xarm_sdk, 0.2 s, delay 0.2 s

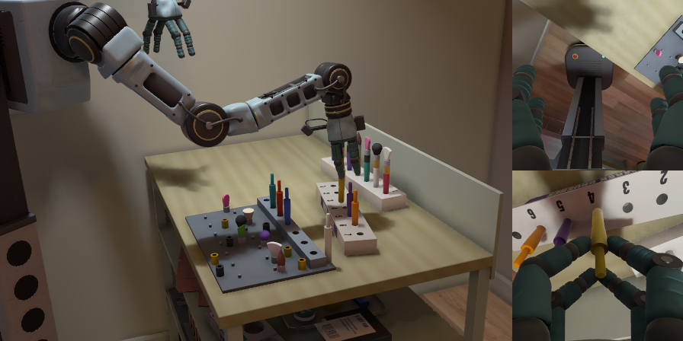R 479 -568 132, 8 -16 -98, 87 49 -1, 11, tips 19 -12 131, 19 15 131, -19 6 130, -19 -6 130. L 406 -70 389, 0 0 -100, 0 -100 0, 112, tips 19 66 131, 19 -66 131, -19 -66 131, -19 66 131. Base. Camera -635 -1209 610, 72 60 -35, 62 -78 -5
right.set_servo_cartesian([478.9, -567.6, 131.6, -179.6, 10.1, 119.4])
right.set_gripper_position(84)
right.move_thumb(18.6, -12.1, 130.6)
right.move_index(18.6, 15.2, 130.7)
right.move_middle(-18.6, 6.0, 129.7)
right.move_ring(-18.6, -5.8, 129.6)
left.set_servo_cartesian([406.2, -70.3, 389.4, -179.9, 0.1, 0.0])
left.set_gripper_position(850)
left.move_thumb(18.6, 66.1, 131.0)
left.move_index(18.6, -66.1, 131.1)
left.move_middle(-18.6, -66.1, 131.0)
left.move_ring(-18.6, 66.1, 131.0)
base.move(0.0, 0.0, 0.0)

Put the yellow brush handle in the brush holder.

right.set_servo_cartesian([481.3, -577.8, 127.2, -179.7, 11.1, 118.6])
right.set_gripper_position(0)
right.move_thumb(18.6, -6.1, 128.4)
right.move_index(18.6, 4.2, 126.9)
right.move_middle(-18.6, -2.2, 125.7)
right.move_ring(-18.6, 2.4, 125.6)
left.set_servo_cartesian([405.8, -69.9, 389.6, -179.9, 0.2, 0.0])
